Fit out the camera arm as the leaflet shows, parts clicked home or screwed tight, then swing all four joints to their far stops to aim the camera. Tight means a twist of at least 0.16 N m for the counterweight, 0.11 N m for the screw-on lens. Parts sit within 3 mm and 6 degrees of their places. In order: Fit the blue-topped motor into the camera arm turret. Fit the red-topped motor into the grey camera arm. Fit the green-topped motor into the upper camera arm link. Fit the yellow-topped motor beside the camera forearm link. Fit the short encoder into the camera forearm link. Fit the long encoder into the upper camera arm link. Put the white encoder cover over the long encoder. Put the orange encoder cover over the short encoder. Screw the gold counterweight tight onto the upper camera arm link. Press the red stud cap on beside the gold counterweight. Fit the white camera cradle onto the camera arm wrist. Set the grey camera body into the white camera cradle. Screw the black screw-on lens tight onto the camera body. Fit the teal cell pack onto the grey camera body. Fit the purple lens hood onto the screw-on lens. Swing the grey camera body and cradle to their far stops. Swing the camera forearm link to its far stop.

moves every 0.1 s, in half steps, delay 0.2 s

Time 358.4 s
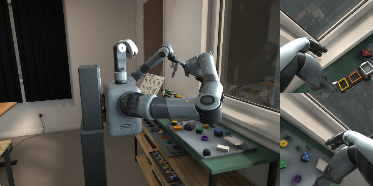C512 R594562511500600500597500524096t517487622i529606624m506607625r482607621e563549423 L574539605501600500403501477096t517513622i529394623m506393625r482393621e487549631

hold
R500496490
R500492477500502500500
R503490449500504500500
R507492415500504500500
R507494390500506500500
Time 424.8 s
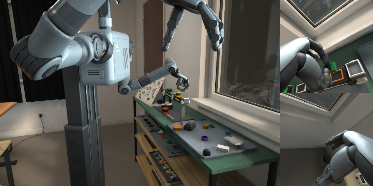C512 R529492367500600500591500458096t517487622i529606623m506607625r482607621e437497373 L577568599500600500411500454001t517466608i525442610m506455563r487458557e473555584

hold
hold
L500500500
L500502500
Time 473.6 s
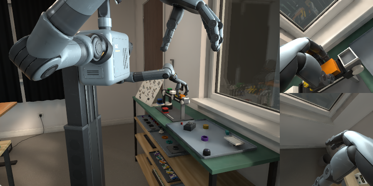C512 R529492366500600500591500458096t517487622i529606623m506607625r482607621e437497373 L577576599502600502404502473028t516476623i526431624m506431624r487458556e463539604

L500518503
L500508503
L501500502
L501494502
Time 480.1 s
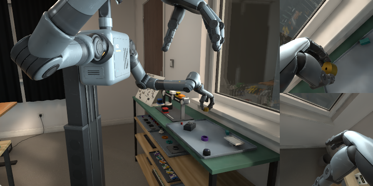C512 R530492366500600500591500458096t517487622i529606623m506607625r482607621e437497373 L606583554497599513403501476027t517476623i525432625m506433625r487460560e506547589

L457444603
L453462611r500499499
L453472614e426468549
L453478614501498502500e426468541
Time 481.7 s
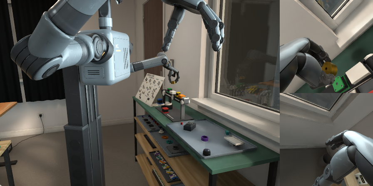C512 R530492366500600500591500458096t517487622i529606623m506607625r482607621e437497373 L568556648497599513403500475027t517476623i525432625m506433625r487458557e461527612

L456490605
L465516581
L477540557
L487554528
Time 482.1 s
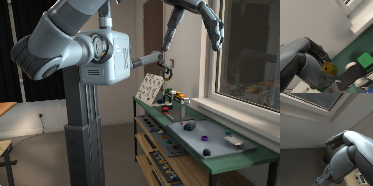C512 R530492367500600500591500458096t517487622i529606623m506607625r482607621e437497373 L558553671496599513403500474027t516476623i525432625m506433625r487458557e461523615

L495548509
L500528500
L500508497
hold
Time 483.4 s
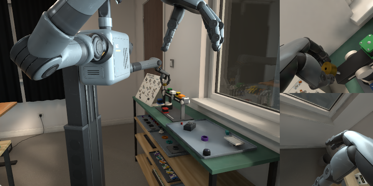C512 R529492366500600500591500458096t517487622i529606623m506607625r482607621e437497373 L556566676498599515404502474027t515476623i525433625m506433625r487458557e461527613

L503522500
hold
hold
hold
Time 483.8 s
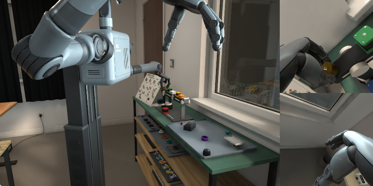C512 R530492367500600500591500458096t517487622i529606623m506607625r482607621e437497373 L556574677498599514404502474026t517477624i525433624m506435624r486457557e461529611

Lt502486497i500507499m500506498
L499500498t501495499i500502499m500502499
Lt500501500i500499500m500499500
L502500499i500499500m500499500
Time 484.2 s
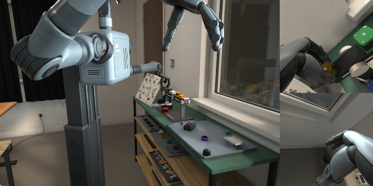C512 R530492367500600500591500458096t517487622i529606623m506607625r482607621e437497373 L555574676498599514404502474027t517476624i525432625m506434625r486457557e461529611

L510500503t500502500i500498500m500498500
L518500506t500502500i500498500m500498500
L525500508t500504500i501494500m500493500r500501501
L529502510t500507499i501490500m500488500r500501505
L531504519t501510499i501485500m500484500
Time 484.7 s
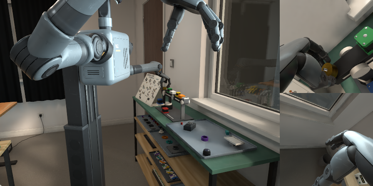C512 R529492366500600500591500458096t517487622i529606623m506607625r482607621e437497373 L557574677498599514404501474036t516483624i526430625m506431625r486457557e463529612

L532504531t501510499i501485500m500484500r500501505
L529502530t500506500i501489500r500501505
L530500522t499501500
L534500511t500496500r500501504
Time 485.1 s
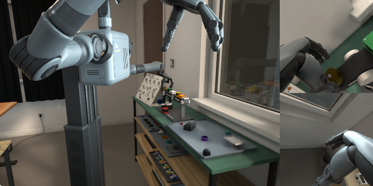C512 R529492366500600500591500458096t517487622i529606623m506607625r482607621e437497373 L561575680497599514404501473069t518501623i527416625m506415625r487458562e470528614

L534498498t501493501
L533498484t504492501
L532498472t508492501
R502504493 L523498464t512491502
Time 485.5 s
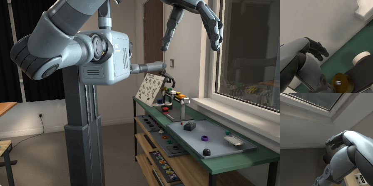C512 R529492367500600500591500458096t517487622i529606623m506607625r482607621e437497373 L566575684497599514403501474078t510504622i527410625m506410625r487460566e476526615

R501504492 L509498460t513493502e479506496
L490502462t514500501
R498502494 L473502476t511506500
R498498504 L466500496t505507500
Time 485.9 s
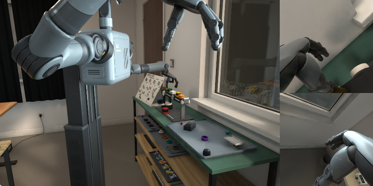C512 R530492367500600500590500457096t517487622i529606623m506607625r482607621e437497373 L571575679498599514403501476062t513489623i527410625m506410625r487460567e476527615

R502496509 L466504509t498504500
L474504518t495505500
L479504525t494505500
L487504531t492503500
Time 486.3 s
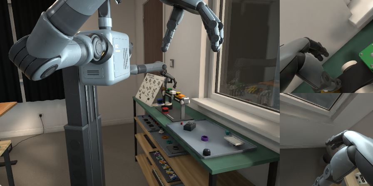C512 R529493366500600500590500457096t517487622i529606623m506607625r482607621e437497373 L566574676498599514403502474067t526494624i527410625m506410625r487460567e470528613

L496504537t490500500
L512502534t489495501
R501498507 L524502524t489492500
R500500500 L536500507t491490500
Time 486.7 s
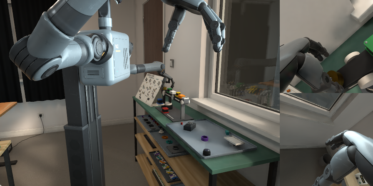C512 R530493366500600500591500458096t517487622i529606623m506607625r482607621e437497372 L562575680497599514404501473078t523504623i527410625m506410625r487460567e470527614

R501502494 L536498494t495490500
R499502493 L532494482t500490501
L526496474t504492501
L515498470t509495502
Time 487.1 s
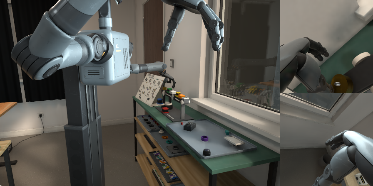C512 R530492367500600500591500458096t517487622i529606623m506607625r482607621e438497373 L566576684497599514404501474072t507499622i527410625m506410625r487460567e475526615

L501502469t511500501
L488502472t511504501
R500500500 L477502480t508508500
R500498503 L469502494t505510500
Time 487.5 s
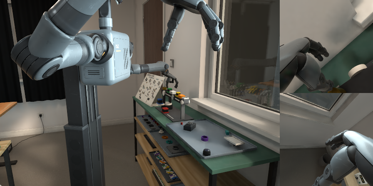C512 R530492366500600500591500458096t517487622i529606623m506607625r482607621e437497373 L571575678498599514403502475060t511486623i527410625m506410625r487460567e475527614

R501498504 L467504506t503512500
L468504518t499514500
L473504527t495514499
L482504532t490513499
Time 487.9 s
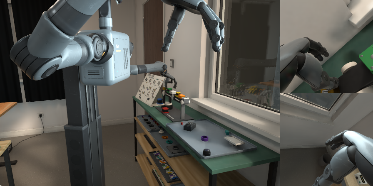C512 R530493366500600500590500457096t517487622i529606623m506607625r482607621e437497373 L567575675498599514403502474061t524488624i527410625m506410625r487460567e470528613

R498496507 L490504539t486510498
L506504536t486501499
L523502525t491496500
R500502497 L533500507t495495500
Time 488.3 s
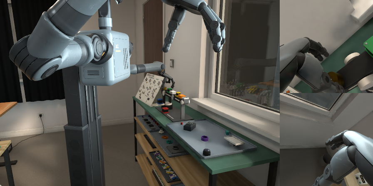C512 R530493366500600501591500458096t517487622i529606623m506607625r482607621e437497372 L562575680497599514404501473080t522506623i527410625m506410625r487460567e470527614

L532498492t500493501
R497502493 L529496482t504492501
L526496474t508492502
L520498477t510493502
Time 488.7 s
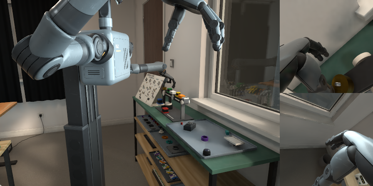C512 R530492367500600500591500458096t517487622i529606623m506607625r482607621e438497373 L566576684497599514404501474076t508503622i527410625m506410625r487460567e475526615

R501504494 Lt514497502
hold
R499502496 L493500495t510504500
R500498503 L491502502t506506500
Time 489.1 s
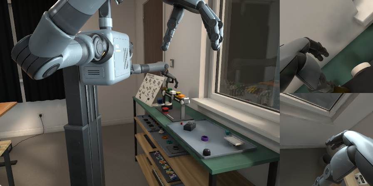C512 R529492367500600500591500458096t517487622i529606623m506607625r482607621e437497373 L571575681498599514403501475064t513490624i527410625m506410625r487460567e477526615

R502496506 L489502506t504507499
R504498505 L491504502t501509499
L490504490t499510499
L488504479t497511499
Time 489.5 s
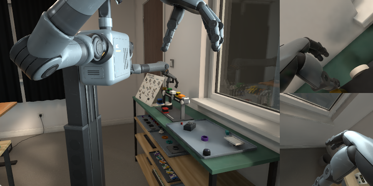C512 R529492366500600500590500457096t517487622i529606623m506607625r482607621e437497373 L571575680498599514403502474063t523490624i527410625m506410625r487460567e477527615

L480504478t496512499
L473504483t495512499
L469504494t494513499
L468502505t492512499
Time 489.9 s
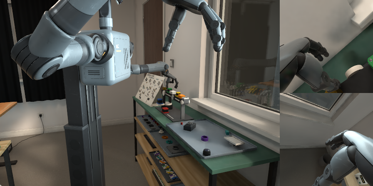C512 R530493366500600500591500457096t517487622i529606623m506607625r482607621e437497373 L570575677498599514403502474065t523491624i527410625m506410625r487460567e474528614

R497498502 L471502515t491510498
L473502524t490507498
L468502521t490501499
R498498501 L470502504t493496500
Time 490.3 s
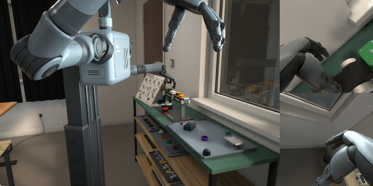C512 R530493366500600500591500458096t517487622i529606623m506607625r482607621e437497372 L564575676498599514404502473077t521504623i527410625m506410625r487460567e469528613

L494500467t500493501
L522498441t504492502
R499502496 L538498470t505494501
R499502498 L538500516
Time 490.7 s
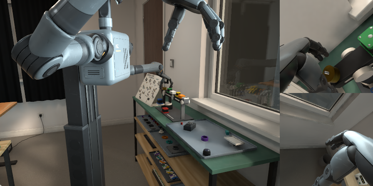C512 R530492367500600500591500458096t517487622i529606623m506607625r482607621e438497373 L559576676498599514404502473076t512503622i527410625m506410625r487460567e464529612

L512502531
R502498506 L483504527t500499500
L471502528
L478502533t494497501
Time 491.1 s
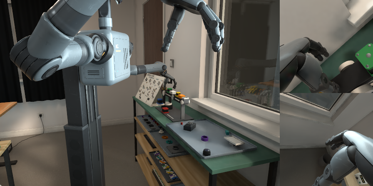C512 R530493366500600500591500458096t517487622i529606623m506607625r482607621e437497373 L566575674497599514404501474073t519499623i527410625m506410625r487460567e469529613

R502498506 L492502542t492495501
L501504540t492492501
L482504512t494490501
R503500500 L463500476t497490500
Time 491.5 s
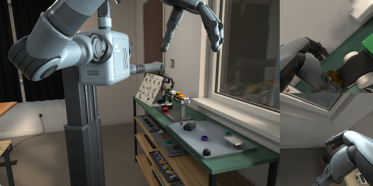C512 R529493366500600500591500458096t517487622i529606623m506607625r482607621e437497373 L562575680497599514404501473077t519503623i527410625m506410625r487460567e470527614

R495500494 L488496440t500496500
L529494428t503501500
L549498466t503504500
L542504518
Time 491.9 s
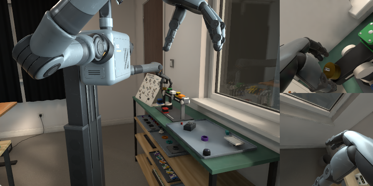C512 R530492367500600500591500458096t517487622i529606623m506607625r482607621e437497373 L558576677498599514404502473066t513492624i527410625m506410625r487460567e463529612

L515506534
L484504525
R497498502 L471502528
L475502536t494497500
